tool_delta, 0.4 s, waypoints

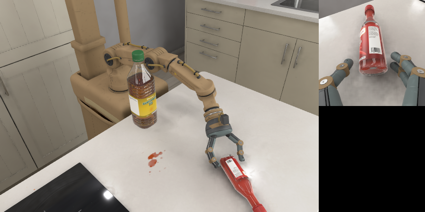R 170 586 502, 21 53 -82, -97 0 -25, 62, tips 0 -39 122, 10 37 123, -10 37 123. Camera 1516, -3 60 80, 100 5 0

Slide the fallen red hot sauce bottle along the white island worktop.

R503499506501502499499t500502500i500498500m500498500
